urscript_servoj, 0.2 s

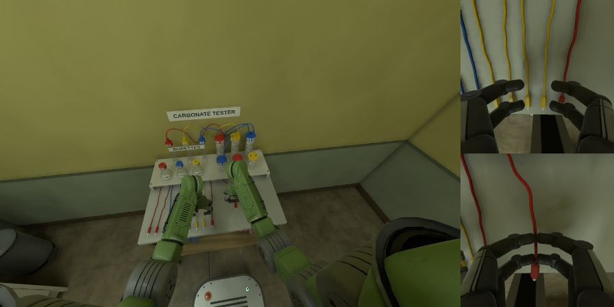R joints -14 3 28 74 132 132 -124, 498 -90 64, 0 1 -100, 1 -100 -1, 0, tips 18 -10 132, 18 6 132, -18 5 131, -18 -11 131. L joints -15 -23 71 42 143 111 -112, 458 101 46, 0 1 -100, -1 -100 -1, 38, tips 18 27 131, 18 -27 130, -18 -27 131, -18 28 131. Torso joints 743. Base. Camera 112 -11 830, 68 -9 -73, -13 -99 0
servoj([-0.2501, 0.0492, 0.4829, 1.2925, 2.3085, 2.2963, -2.1655]) # right
rq_move(255) # right
set_thumb([0.018, -0.010, 0.132]) # right
set_index([0.018, 0.006, 0.132]) # right
set_middle([-0.018, 0.005, 0.131]) # right
set_ring([-0.018, -0.011, 0.131]) # right
servoj([-0.2582, -0.3954, 1.2420, 0.7400, 2.4994, 1.9405, -1.9532]) # left
rq_move(178) # left
set_thumb([0.018, 0.027, 0.131]) # left
set_index([0.018, -0.027, 0.130]) # left
set_middle([-0.018, -0.027, 0.131]) # left
set_ring([-0.018, 0.028, 0.131]) # left
set_torso([0.743])
set_base([0.000, 0.000, 0.0000])

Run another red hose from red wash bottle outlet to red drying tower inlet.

servoj([-0.1674, 0.0705, 0.5170, 1.2568, 2.2756, 2.3334, -2.2749]) # right
rq_move(254) # right
set_thumb([0.018, -0.003, 0.128]) # right
set_index([0.018, -0.006, 0.125]) # right
set_middle([-0.018, -0.004, 0.125]) # right
set_ring([-0.018, 0.000, 0.125]) # right
servoj([-0.3696, -0.3427, 1.1898, 0.7324, 2.5137, 1.9281, -1.8351]) # left
set_ring([-0.018, 0.027, 0.131]) # left
set_base([0.000, 0.000, 0.0004])
